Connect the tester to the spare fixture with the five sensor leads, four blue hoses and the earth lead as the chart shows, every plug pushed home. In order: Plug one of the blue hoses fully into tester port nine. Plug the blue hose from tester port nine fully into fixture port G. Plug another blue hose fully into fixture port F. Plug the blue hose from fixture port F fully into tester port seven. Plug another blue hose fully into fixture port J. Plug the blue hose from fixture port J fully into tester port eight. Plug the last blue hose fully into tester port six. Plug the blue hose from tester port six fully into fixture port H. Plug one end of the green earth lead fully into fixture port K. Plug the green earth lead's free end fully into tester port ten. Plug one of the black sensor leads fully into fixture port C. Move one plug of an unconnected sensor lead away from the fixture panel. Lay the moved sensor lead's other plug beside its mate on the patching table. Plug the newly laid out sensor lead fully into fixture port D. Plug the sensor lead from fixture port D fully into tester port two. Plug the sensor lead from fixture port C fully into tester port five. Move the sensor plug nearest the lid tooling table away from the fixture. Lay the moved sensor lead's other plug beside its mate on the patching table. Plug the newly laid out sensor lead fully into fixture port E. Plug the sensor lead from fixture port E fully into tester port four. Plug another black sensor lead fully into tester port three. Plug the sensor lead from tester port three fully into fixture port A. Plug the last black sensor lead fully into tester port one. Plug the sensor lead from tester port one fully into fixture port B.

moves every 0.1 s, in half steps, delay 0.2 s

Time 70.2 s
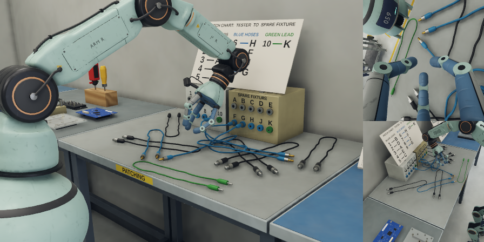C515 R503583533440572465556569546027t500479646i518511647m481511646e478494511

R481532488492506505500
R488520493
hold
hold
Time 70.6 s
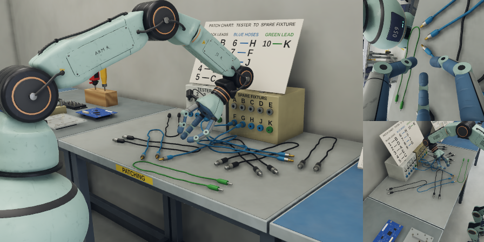C515 R499589531431562462554579529027t500479646i518511647m481511646e482503512

R500500500
hold
R491504496t500502499i497498499m502498499
R477512489500498500500t500508497i489494495m510494496
R462520483t500503499i495497498m504498499
R454526480500496500500t500508497i489494495m511494495
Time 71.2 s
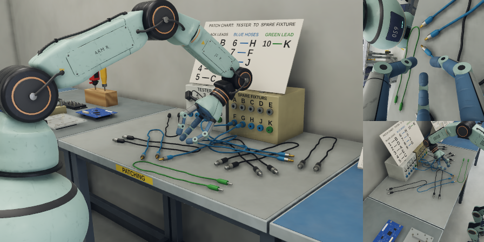C515 R498590530431562463554579529026t500479646i518510647m482511646e482503512

R460530482t500497502i505503503m496502503
R471530487m495503503
R484530492
R493534497m497502501
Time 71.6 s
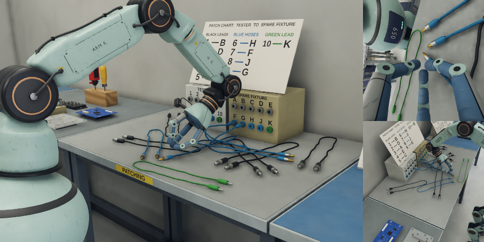C515 R489595526432562461554579531008t500486644i509505643m490506643e479498512

R498530499
R500514500
Ri501504501m499504501
R498506499i501506501
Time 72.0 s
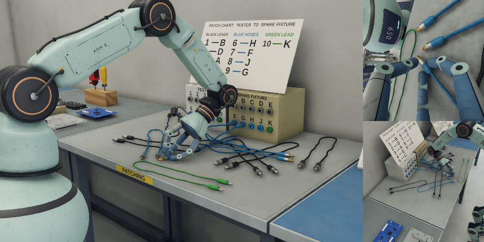C515 R487601525432562461553579530019t500481646i516506646m484506646e480501513

Rm499506502
Rt500507500i484494494m516494494
Ri481493490m518494491
Ri484494492m515494493
Ri487498493m513499494
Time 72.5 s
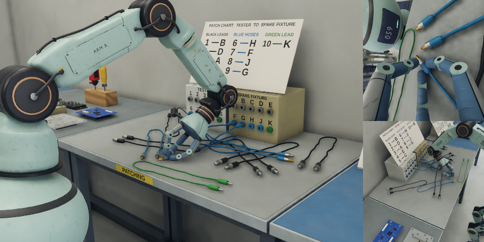C515 R487602525432562461554579531011t500484647i512504644m488504644e480501513

Rt500503499i487499494
Rt500504499
Rt500505499
hold
